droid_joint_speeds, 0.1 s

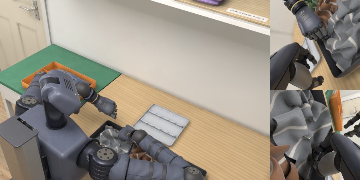R joints 80 62 -98 138 53 -36 -17, 404 -91 19, 53 9 -85, -10 99 4, 0, tips 15 41 122, 17 55 123, 7 45 63, -10 43 56, -22 42 51. L joints 72 44 -68 138 59 -69 -4, 415 44 101, 50 4 -87, -7 100 0, 19, tips 15 -23 125, 15 -71 125, 6 -43 74, -10 -40 66, -22 -39 59. Torso joints 546. Camera -437 -707 1183, 64 45 -62, 61 -79 5

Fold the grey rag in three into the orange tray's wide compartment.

[0.27, -0.09, 0.06, -0.05, 0.61, -0.22, -0.07, 1.00, 0.000, -0.021, 0.024, 0.004, 0.017, 0.023, 0.000, 0.000, 0.000, 0.000, 0.000, 0.000, 0.000, 0.000, 0.000, 0.00, -0.01, 0.00, 0.00, 0.00, -0.01, 0.01, 0.80, 0.000, 0.000, 0.000, 0.000, 0.000, 0.000, 0.000, 0.000, 0.000, 0.000, 0.000, 0.000, 0.000, 0.000, 0.000, 0.000]
